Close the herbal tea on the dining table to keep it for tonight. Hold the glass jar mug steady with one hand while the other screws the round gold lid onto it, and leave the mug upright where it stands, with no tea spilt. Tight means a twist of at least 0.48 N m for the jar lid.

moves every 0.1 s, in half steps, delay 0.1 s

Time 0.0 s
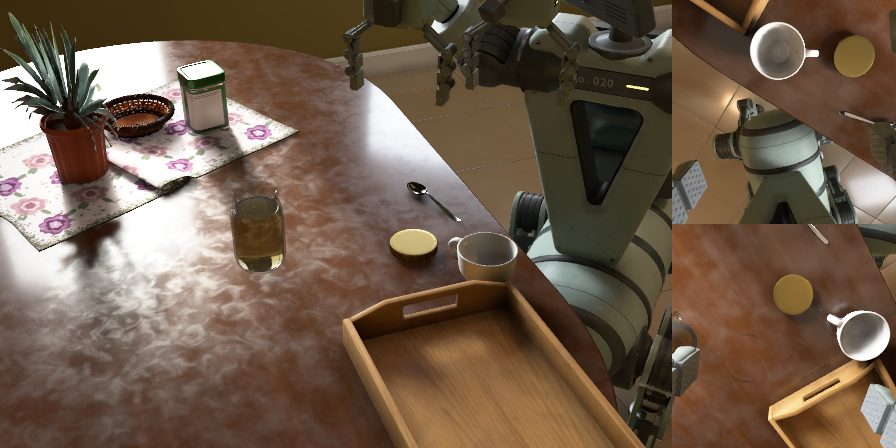C533 R515642547500600500589500455116e498601628 L555642545500600500411500545116e638595533

hold
R502506502500496500500 L506500501
R504514504500490500500e486514500 L514500502496502502500
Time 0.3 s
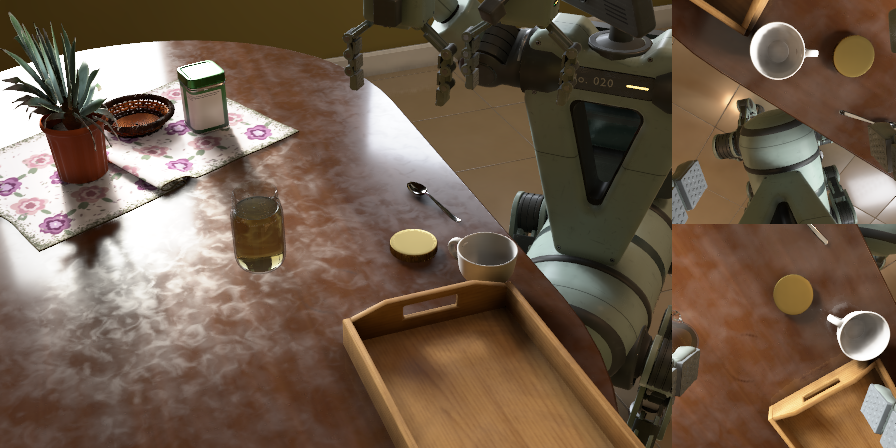C533 R515642547500600500589500455116e498601628 L555642545500600500411500545116e638595533

R507524507500480500500e474526499 L526498501493504507500
R509536511500472500495e466536500 L538498496489508511500
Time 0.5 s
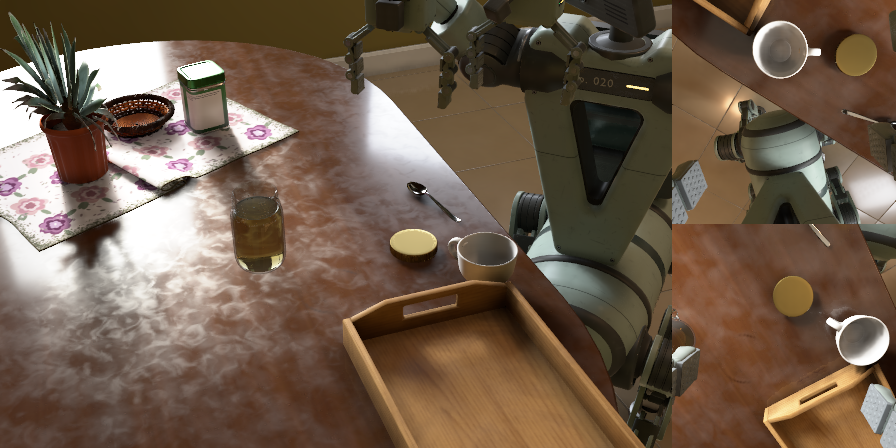C533 R515644547500600500592500460116e496602628 L557642545498600498411500546116e640594533

R511546513500466500500e468538502 L539496486485510514500
R511550511500462500491e474532505 L531494470484510516500
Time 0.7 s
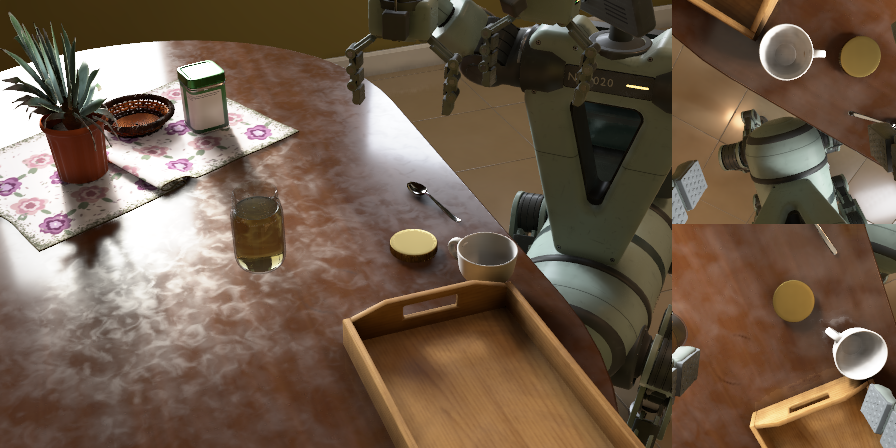C533 R516648549500600500596500471116e493606628 L561642544493600493413497549116e646594533

R509550511500462500500e478526504 L519494458482512518500
R509550511500462500487e480524504 L506494449480512518500
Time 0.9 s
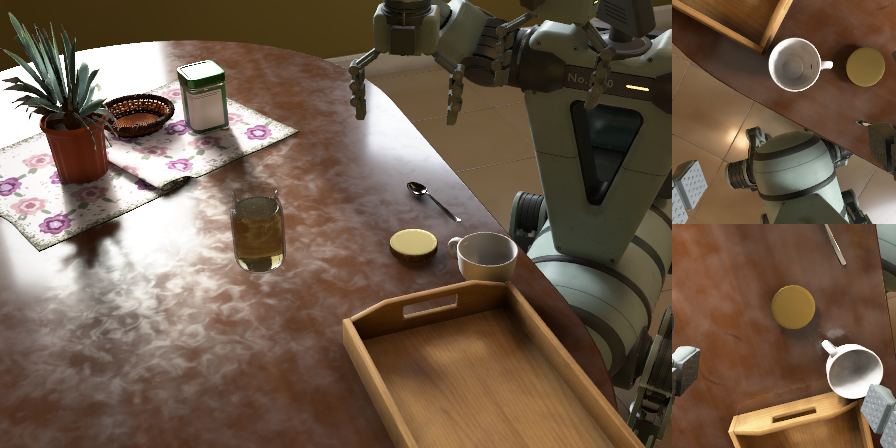C533 R517654550500600500599500486115e490609628 L564641540486598487415495553116e653594532

R507550509500464498500e482524504 L492496447480512518500
R507552507502464498497 L484496447480512518500
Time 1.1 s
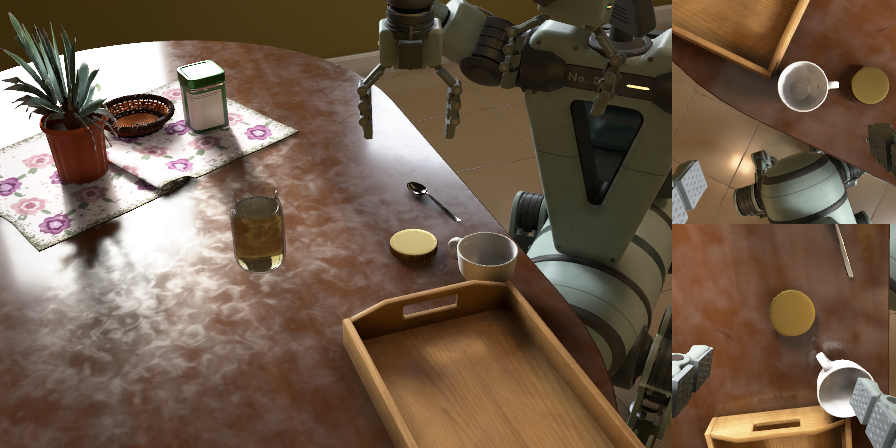C533 R519660551500600500600500500103e488612629 L564640534478596481418493557116e659595531

R507550507500462500500 L482496448478512521500
R507550507500462500500 L480496450478514523500
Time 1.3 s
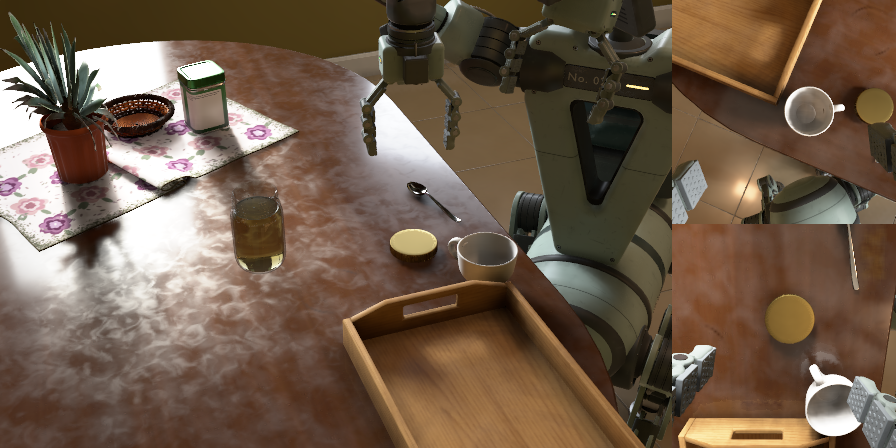C533 R519666552500600500599500514100e486615629 L562640529471592475422492562116e662596529

R505550506500464500500 L479496452476514523500
R502552504500464500500 L477496452476514523500e529516491
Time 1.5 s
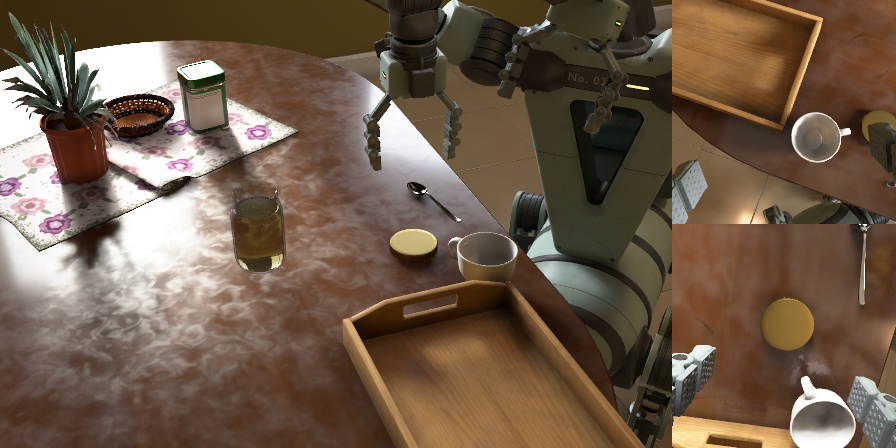C533 R520671553500600500596500529100e484618629 L560640523461587469426491567116e666599527

R502552504500462500500 L477496452476514523500e529516491
R502552504500462500497 L475494455476514523500e529520487
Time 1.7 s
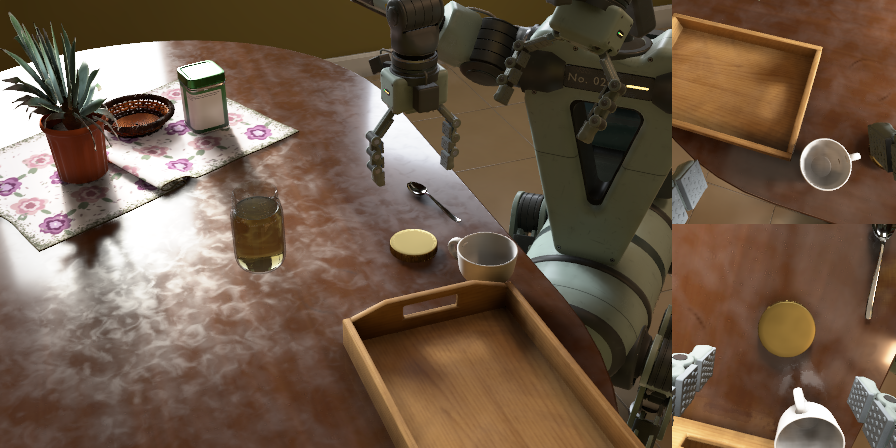C533 R520677553500600500591500542100e482621629 L557639518452580464431491571116e669601526

R504552504500464500497 L475496455476516523500
R502552504500464500500e492518499 L473494455474516523500
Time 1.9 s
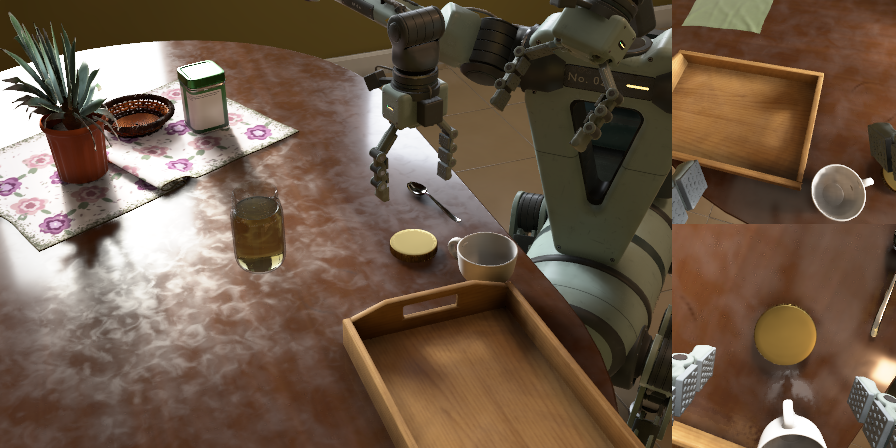C533 R521683553500600500584500555100e481624628 L555639513444572460436492576116e672603524

R500550502500464500500 L475494455475514525500
R500548500500464500500 L475496457477514525500
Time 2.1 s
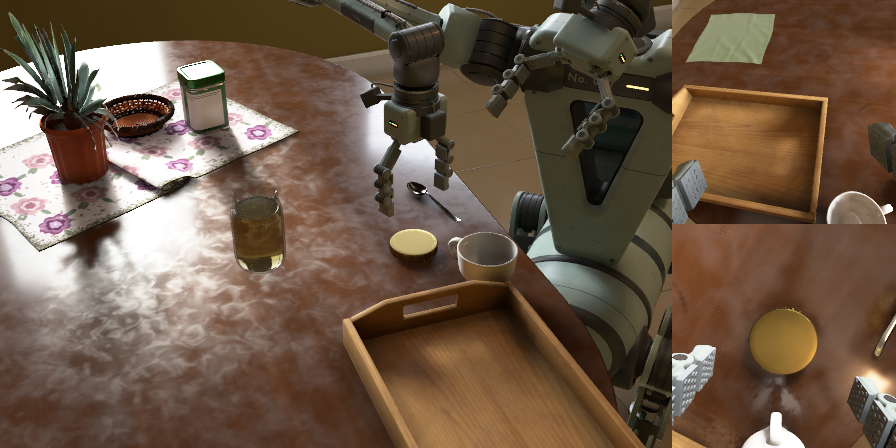C533 R521688554500600500575500566100e480626628 L552638508435563457441494581116e675606522

R502540500500470500500 L478498464480512520500
R502528500500480500500 L485498476485508514500
